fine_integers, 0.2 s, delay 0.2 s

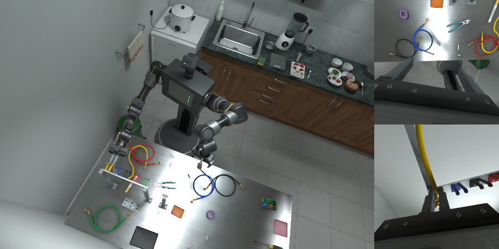R 818 -32 312, 94 33 2, -33 94 2, 10. L 509 404 427, 0 0 -100, 0 -100 0, 110. Base. Camera 971 449 1575, -46 -19 -87, -56 82 12
81800,-3234,31218,-2485,15404,2771,1040,50864,40355,42747,-31415,3,2,11000,0,0,0

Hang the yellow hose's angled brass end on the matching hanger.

83810,-2657,30736,-2485,15403,2768,0,50835,40344,42765,-31414,13,-5,11000,2,0,-2
